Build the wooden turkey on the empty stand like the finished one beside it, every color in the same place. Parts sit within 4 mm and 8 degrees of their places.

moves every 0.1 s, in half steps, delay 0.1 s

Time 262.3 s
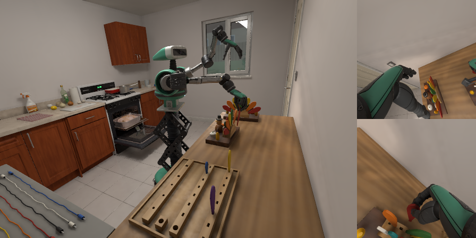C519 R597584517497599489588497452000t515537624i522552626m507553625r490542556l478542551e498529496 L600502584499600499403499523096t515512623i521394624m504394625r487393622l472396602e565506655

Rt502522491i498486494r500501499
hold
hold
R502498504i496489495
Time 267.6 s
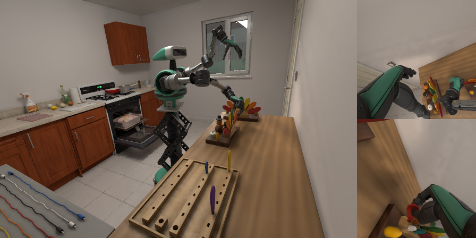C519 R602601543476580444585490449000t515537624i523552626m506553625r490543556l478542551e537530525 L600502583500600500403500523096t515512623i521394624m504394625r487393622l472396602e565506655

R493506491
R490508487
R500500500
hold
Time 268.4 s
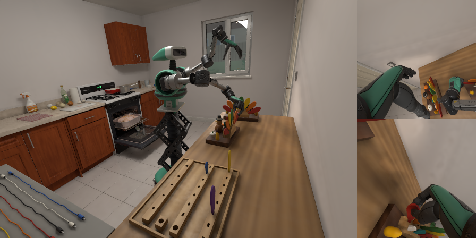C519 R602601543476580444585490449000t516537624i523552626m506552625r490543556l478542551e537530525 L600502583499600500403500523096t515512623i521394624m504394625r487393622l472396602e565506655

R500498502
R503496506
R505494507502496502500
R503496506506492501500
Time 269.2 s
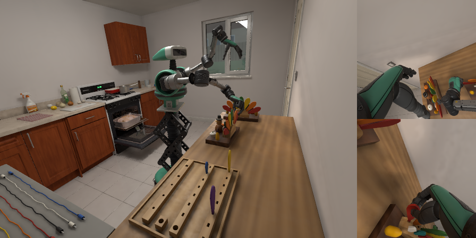C519 R602600544478581446588492453000t515537624i524551625m505553625r490543556l478542551e535530524 L600502583500600500403500523096t515512623i521394624m504394625r487393622l472396602e565506655

R500500500
hold
hold
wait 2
R500500500498506500500
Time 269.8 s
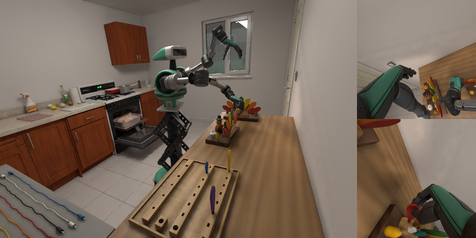C519 R602600543479581446588492454000t515537624i524551625m505553625r490543556l478542551e535530523 L600502583500600500403500523096t515512623i521394624m504394625r487393622l472396602e565506655

R500500500496510500500
hold
hold
R500500498t501522491
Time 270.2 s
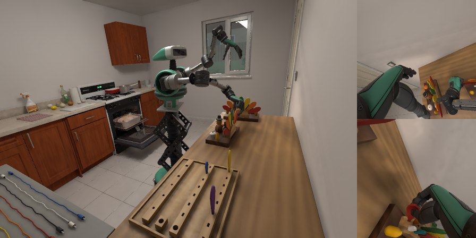C519 R602600543476580446586492450000t515537624i524551625m505553625r490543556l478542551e536530525 L600502583499600500403500523096t515512623i521394624m504394625r487393622l472396602e565506655

R498502496
R497502494
R498502496
R495504495
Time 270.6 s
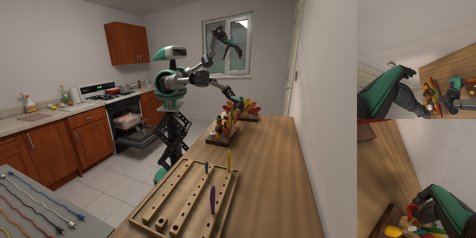C519 R602601543476580446586492450000t515537624i524551625m505553625r490543556l478542551e536530524 L600502583500600500403500523096t515512623i521394624m504394625r487393622l472396602e565506655

R493506493
R495504491
R495504493
R495506493
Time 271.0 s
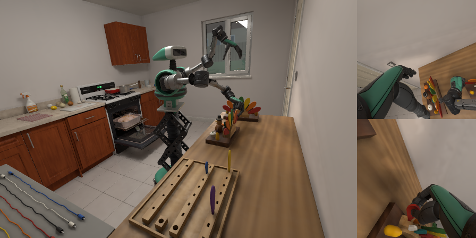C519 R601602541476580446586492450000t515537624i524551625m505553625r490543556l478542551e535531523 L600502583500600500403500523096t515512623i521394624m504394625r487393622l472396602e565506655

R493506491
R493504491
R495504491
R495506493
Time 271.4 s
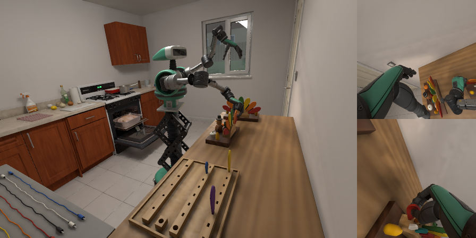C519 R600603539476580446586492450000t515537624i524551625m505553625r490543556l478542551e534531521 L600502583499600500403500523096t515512623i521394624m504394625r487393622l472396602e565506655

R495506493i496486493
R495504495
hold
hold
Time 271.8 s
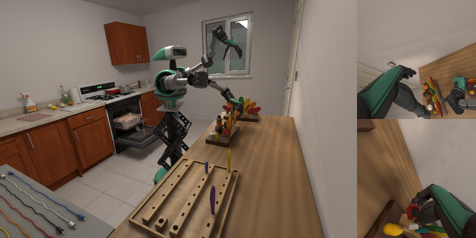C519 R599604538476581446586491450000t515536624i527550625m505552625r490543556l478542551e533532520 L600502583500600500403500523096t515512623i521394624m504394625r487393622l472396602e565506655

Rt502523491i492486493
Rt501519493i493488495m501491495
R498500498t500507498i497496498m500497498
Rt500499500i501500500m499500500
R500500498t500499500i501501500m499501500
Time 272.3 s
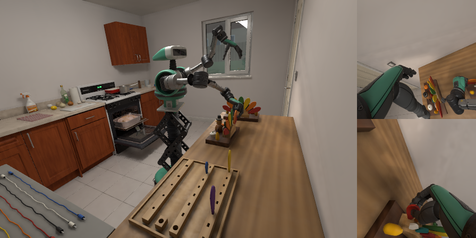C519 R599604538476580446586491450002t515535624i526551625m506553625r490543556l478542551e533532520 L600502583499600500403500523096t515512623i521394624m504394625r487393622l472396602e565506655

Rt500499500i501502500m499502500
Rt500499500i501503500m500503500
Rt500496500i502508501m500507500r500499501l500500501
R500498502t500490500i500513500m501512500r500498504l500498504
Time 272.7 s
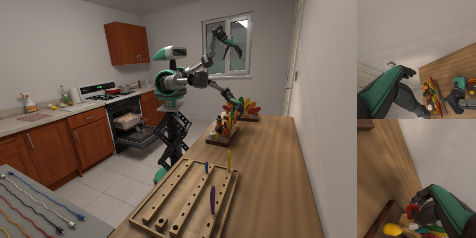C519 R599604538476580446586492450007t515533624i528554625m504556625r490543556l478542551e533532520 L600502583500600500403500523096t515512623i521394624m504394625r487393622l472396602e565506655

R503496506t500492500i498513500m501511500l500499503
R508490515t500496500i496509500r500499506l501498505
R515482526m501503500r500499505l500500503e515488522
R518476534i497501500r500499504l500500503
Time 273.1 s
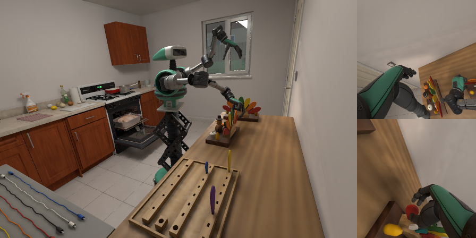C519 R600603540476580446586492450027t515525624i526568625m505567625r490541562l478540556e534532521 L599502583500600500403500523096t515512623i521394624m504394625r487393622l472396602e565506655

R520472536r500500502l500500502
R515458520502500498500r500500502
R506442501r500500502l501500501
R490428471504500498500l501500501
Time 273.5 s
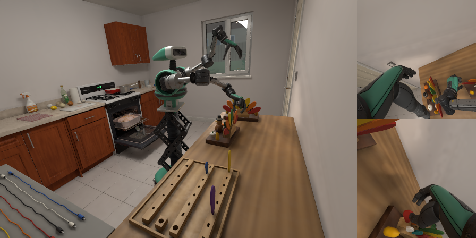C519 R604595546477581446586491450028t515525624i524568625m506568625r490540565l478540558e537529526 L600502583499600500403500523096t515512623i521394624m504394625r487393622l472396602e565506655

R477420446506500499500e451460447
R471424427508500499500e438460439
R466434418508498499500l500499501
R463450408508498497500
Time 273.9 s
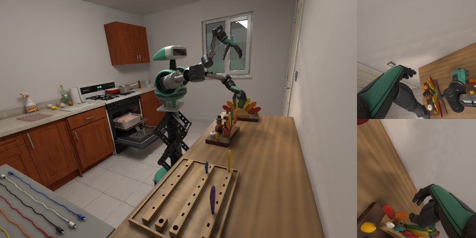C519 R599580534478583450586492450028t515525624i524568625m506568625r490540566l479540559e528521516 L600502583499600500403500523096t515512623i521394624m504394625r487393622l472396602e565506655

R462464402508500497500
R459480398508500497500e412508442
R459490396508498499500e409512449
R457496396508498499500e408522455
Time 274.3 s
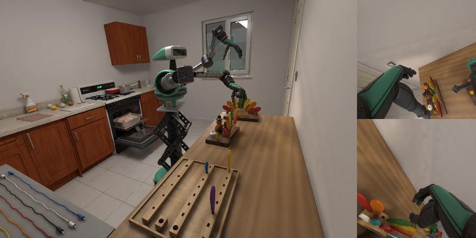C519 R591573513480587454586494450028t515525624i524568625m506568625r490540566l478539560e510521503 L600502583499600500403500523096t515512623i521394624m504394625r487393622l472396602e565506655

R457498396510500497500e409526463
R459500396510500497500e412528470
R459498396508498497500e417530478
R459500396508498497500e426530485
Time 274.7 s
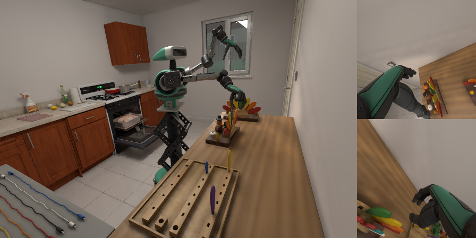C519 R583573491482590460587496451028t515525624i524568625m506568625r490540566l478539560e491526494 L600502583500600500403500523096t515512623i521394624m504394625r487393622l472396602e565506655

R459498396508498497500
R459498396510498497500
R459500396510500497500
R459500396508500497500
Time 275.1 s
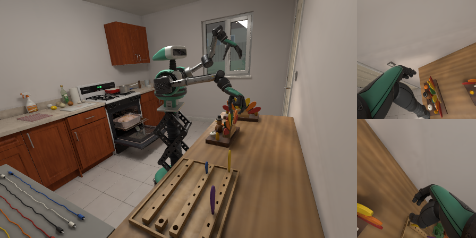C519 R574573469484593466588497452028t515525624i524568625m506568625r490540566l478539560e476532492 L599502583500600500403500523096t515512623i521394624m504394625r487393622l472396602e565506655

R459500396508498497500
R459500396508498497500
R459500396508498497500
R459506396510498497500
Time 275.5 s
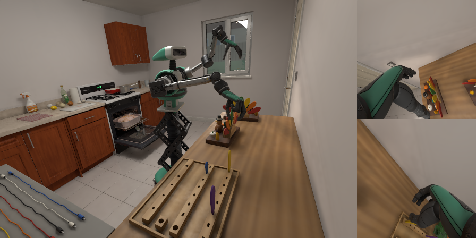C519 R566573447486595472588498452028t515525624i524568625m506568625r490540566l478539560e469535492 L600502583500600500403500523096t515512623i521394624m504394625r487393622l472396602e565506655

R461512398510498497500
R462524400508498497500
R462536404506500497500
R465548414506500497500
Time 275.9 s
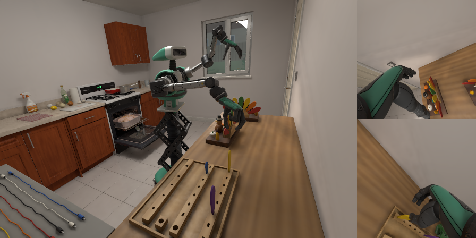C519 R557577426488597478588500453028t515525624i524568625m506568625r490540566l478539560e470535492 L599502583500600500403500523096t515512623i521394624m504394625r487393622l472396602e565506655

R473558427506498497500
R480554448
R488544469500500498500e522498501 Le500500498
R494524487
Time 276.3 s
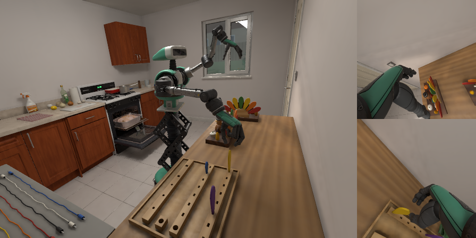C519 R552588412490598482589501454028t515525624i524568625m506568625r490540566l478539560e477536492 L600502583500600500403500523096t515512623i521394624m504394625r487393622l472396602e565506655

hold
hold
hold
hold
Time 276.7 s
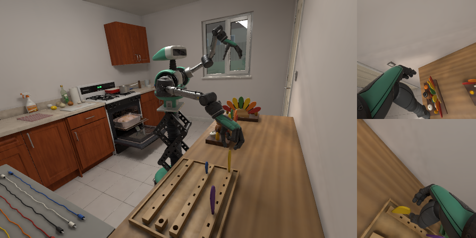C519 R552590411490598481589500454028t515525624i524568625m506568625r490540566l478539560e478535492 L599502583500600500403500523096t515512623i521394624m504394625r487393622l472396602e565506655

hold
R502500502
R502500504
hold
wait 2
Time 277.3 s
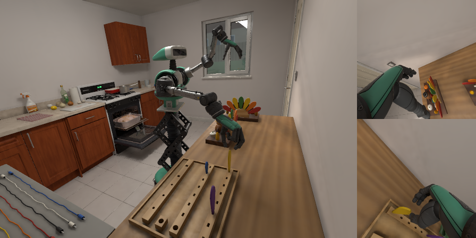C519 R552590411490598481589500454028t515525624i524568625m506568625r490540566l478539560e478535492 L600502583500600500403500523096t515512623i521394624m504394625r487393622l472396602e565506655

R498514500t500505500i500495500m500496500
R496530500
R496540498t500505500i500495500m500496500
R498540498t500504500i500495500m500496500
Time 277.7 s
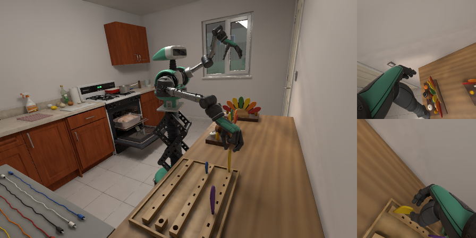C519 R552594411490598481589500454020t515530624i524564625m506565625r490540566l478539560e478536492 L600502583500600500403500523096t515512623i521394624m504394625r487393622l472396602e565506655

R500532500t500504500i500495500m500496500
R500522502t500504500i500495500m500496500
Rt500504500i500495500m500496500
Rt500504500i500495500m500496500
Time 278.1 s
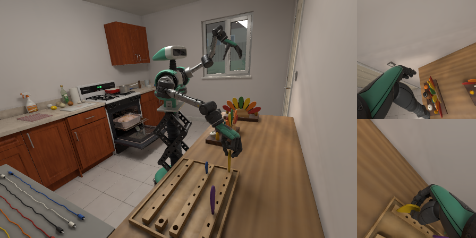C519 R551601411490598481589500454010t515534624i524558625m506560625r490540566l478539560e479537492 L600502583500600500403500523096t515512623i521394624m504394625r487393622l472396602e565506655

Rt500504500i500495500m500495500
Rt500505500i500495500m500495500
R500500500t500500499i500499500m500495500
Rt501506498i499496499m500498499
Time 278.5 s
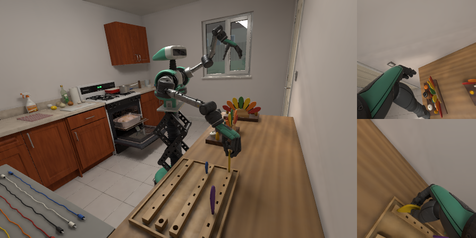C519 R551601411490598481589500454003t515536625i524554626m506555626r490540566l478539560e479537492 L599502583500600500403500523096t515512623i521394624m504394625r487393622l472396602e565506655

Rt502517494i498492497m500495497r500500497l501501498
R500496500t503526490i497488495m499492495
R500482500t503526489i496487494m499490494r500500497l501500497
R500464500t503526489i496486494m499488494r500500497l501500497
